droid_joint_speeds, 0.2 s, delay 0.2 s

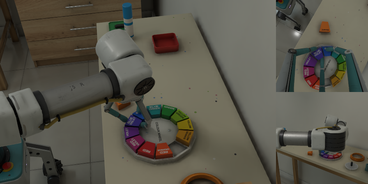R joints 107 74 -103 95 -75 71 -158, 568 -333 812, 13 29 -95, 99 -10 10, 39, tips 0 -28 199, 19 11 198, -24 15 200. Torso joints 219. Camera 459 -1030 1513, 13 75 -65, 97 -22 -6

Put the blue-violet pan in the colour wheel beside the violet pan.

[0.11, -0.01, 0.08, 0.08, -0.05, 0.14, 0.23, 0.71, 0.000, -0.020, 0.000, 0.029, 0.018, 0.000, -0.018, 0.006, 0.000, 0.000]
